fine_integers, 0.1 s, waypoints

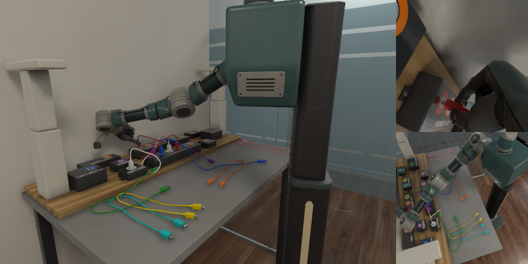R 619 -287 90, -57 -58 -57, 75 -65 -9, 1, tips 16 35 124, 17 57 126, 7 45 63, -10 43 56, -22 42 51. Base. Camera -5 673 402, 30 -92 -23, -95 -31 -1
61944,-28707,9041,22869,11090,-12436,139,1556,3463,12420,1680,5735,12591,662,4469,6270,-1001,4312,5613,-2193,4170,5089,0,0,0

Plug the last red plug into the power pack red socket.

61749,-28769,8434,22941,11175,-12347,0,1847,6663,10920,2286,2518,10878,655,4473,6354,-1012,4336,5605,-2139,4126,5118,-59,-2,-4
